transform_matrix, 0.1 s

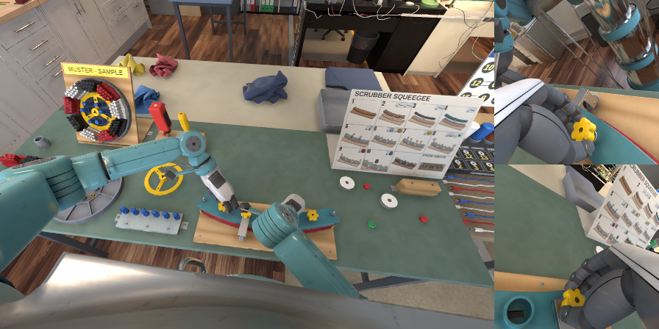R 335 -76 93, 3 -1 -100, 81 -59 3, 19, tips 15 31 124, 24 62 124, 6 67 125. L 349 118 91, -1 -3 -100, 53 85 -3, 18, tips 16 -32 124, 23 -68 125, 5 -62 124. Base. Camera 95 10 682, 57 8 -82, 14 -99 0
right matrix: 0.586 0.810 0.031 0.335 0.811 -0.586 -0.013 -0.076 0.008 0.033 -0.999 0.093; gripper: 0.019; thumb: 0.015 0.031 0.124; index: 0.024 0.062 0.124; middle: 0.006 0.067 0.125
left matrix: -0.847 0.531 -0.012 0.349 0.531 0.847 -0.033 0.118 -0.007 -0.034 -0.999 0.091; gripper: 0.018; thumb: 0.016 -0.032 0.124; index: 0.023 -0.068 0.125; middle: 0.005 -0.062 0.124
base: 0.000 0.000 0.000

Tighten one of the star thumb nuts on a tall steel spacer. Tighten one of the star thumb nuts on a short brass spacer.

right matrix: 0.736 0.677 0.028 0.336 0.678 -0.735 -0.028 -0.079 0.002 0.039 -0.999 0.093; gripper: 0.005; thumb: 0.015 0.032 0.124; index: 0.024 0.061 0.124; middle: 0.006 0.066 0.125
left matrix: -0.719 0.695 -0.027 0.347 0.695 0.718 -0.021 0.116 0.005 -0.034 -0.999 0.092; gripper: 0.005; thumb: 0.016 -0.033 0.124; index: 0.023 -0.067 0.125; middle: 0.005 -0.061 0.124
